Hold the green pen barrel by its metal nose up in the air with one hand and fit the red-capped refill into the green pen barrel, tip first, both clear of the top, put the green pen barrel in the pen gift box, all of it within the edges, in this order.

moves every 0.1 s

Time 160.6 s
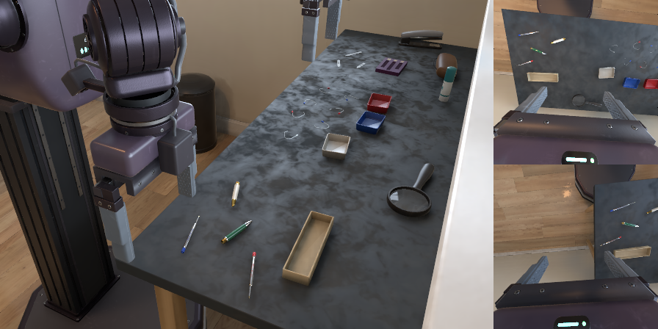C534 R479586348500600500544500590110e405498347 L536568439500600500544500590110e501491507

R499499501 L499499501
hold
R498498500
R497497498500500499500
R496496496501500498500
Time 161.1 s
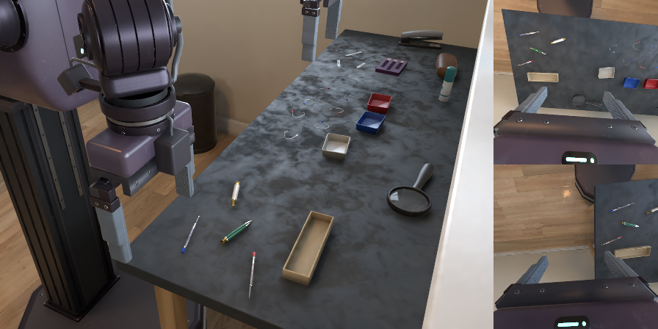C534 R478586347501600500544499590110e404498347 L536568439500600500544500590110e501491507

R494494494502499498500 L499500501
R493493492502499497500e489499500
R491493491502499496500e486499501
R490492491503498496500e483502499
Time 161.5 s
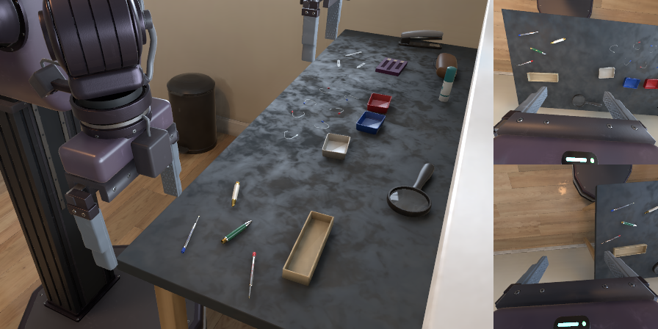C534 R475583343506600504542494590110e398499346 L536568439500600500544500590110e501491507

R489492491504497495500e482505498
R488492491504497494500e479506498
R488492492504497494500e478508498
R488493494505496493500e477511498
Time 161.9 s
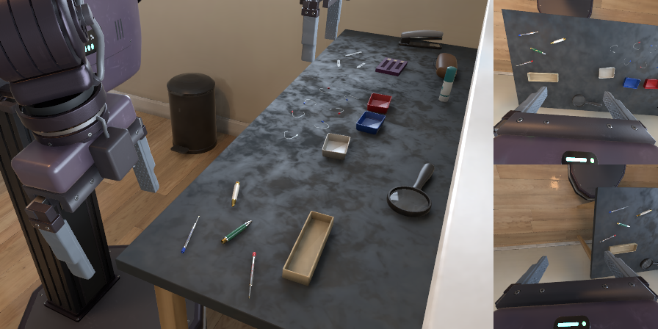C534 R471580339514598511537484591110e387502345 L536568439500600500544500590110e501491507

R488494496506494492500e476514497
R490495499507493490500e476516496
R492496502507492489500e476519496
R494497505507490488500e478522496
